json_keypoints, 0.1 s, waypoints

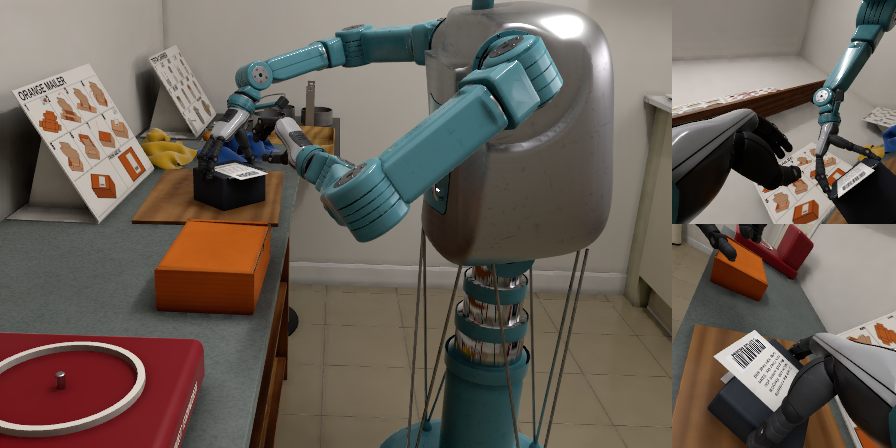R 545 -257 877, -5 5 -100, 67 74 1, 96, tips 16 -20 119, 21 112 120, 4 110 123. L 463 -103 971, 60 -68 -42, -28 32 -91, 24, tips 15 -28 125, 21 -66 125, 4 -66 125. Base. Camera 423 1317 1317, -7 -94 -33, -100 6 4
{"right": {"points": [550.7, -263.7, 997.0, 505.9, -300.1, 876.9, 583.8, -214.2, 877.8], "thumb": [16.1, -19.9, 119.2], "index": [20.7, 112.2, 120.5], "middle": [4.2, 109.9, 122.7]}, "left": {"points": [390.4, -21.6, 1021.7, 456.6, -96.2, 951.4, 468.7, -109.9, 991.0], "thumb": [15.3, -27.7, 124.6], "index": [21.2, -66.3, 125.3], "middle": [4.1, -66.4, 124.9]}, "base": [0.0, 0.0, 0.000]}

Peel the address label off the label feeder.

{"right": {"points": [550.4, -262.1, 994.7, 506.7, -301.7, 875.2, 580.6, -212.2, 874.8], "thumb": [0.6, 7.4, 123.2], "index": [23.6, 87.8, 126.7], "middle": [6.2, 99.1, 124.0]}, "left": {"points": [388.9, -61.1, 1003.2, 454.3, -136.1, 932.7, 466.4, -150.1, 972.4], "thumb": [15.5, -27.7, 124.6], "index": [21.2, -66.5, 125.4], "middle": [4.1, -66.5, 124.9]}, "base": [0.2, 0.7, 0.000]}
